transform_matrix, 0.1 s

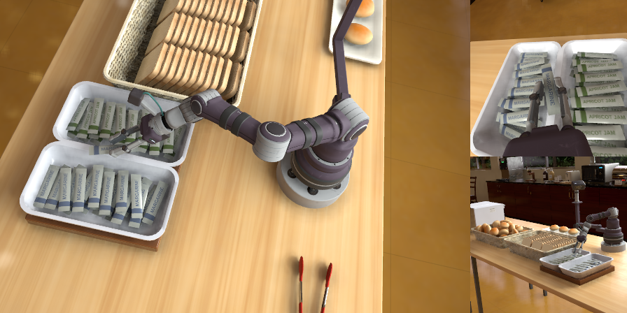R 440 98 819, 75 27 -60, 34 -94 0, 20. Camera 228 545 1643, -3 -51 -86, -97 -18 14
matrix: 0.569 0.337 0.750 0.440 0.205 -0.941 0.268 0.098 0.797 0.001 -0.604 0.819; gripper: 0.020

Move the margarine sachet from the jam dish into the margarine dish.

matrix: 0.569 0.337 0.750 0.458 0.205 -0.941 0.268 0.155 0.797 0.001 -0.604 0.808; gripper: 0.018
